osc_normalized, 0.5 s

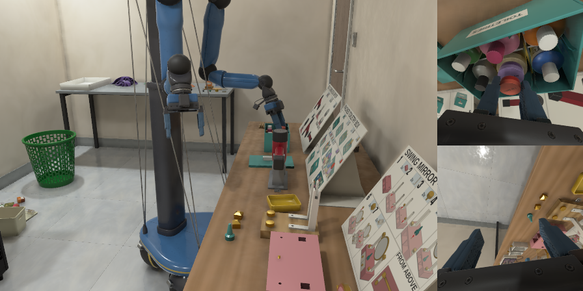R 326 -527 1011, 27 -34 -90, 76 65 -2, 94. L 417 191 866, 42 -9 -90, 18 98 -1, 34. Base. Camera 925 -1471 1336, -43 85 -31, 89 45 -1

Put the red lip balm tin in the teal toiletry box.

[0.000, 0.000, 0.000, 0.000, 0.000, 0.000, -1.00, 0.003, 0.000, -0.062, 0.000, 0.000, 0.000, 0.06, 0.000, 0.000, 0.000]
